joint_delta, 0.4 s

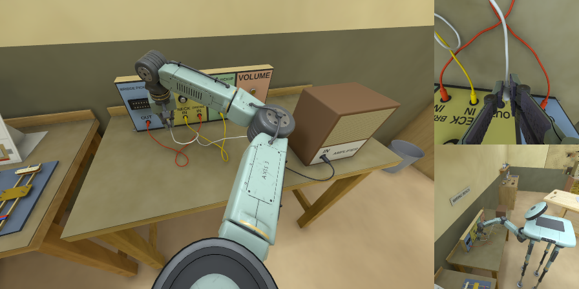R joints 30 98 -74 96 89 -97 48, 765 178 86, 24 6 -97, -32 95 -2, 11. Torso joints 607. Base. Head -2 45. Camera 238 -3 479, 71 -2 -70, -3 -100 0

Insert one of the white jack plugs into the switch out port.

R462492465412500502513489 B500500500 E500500
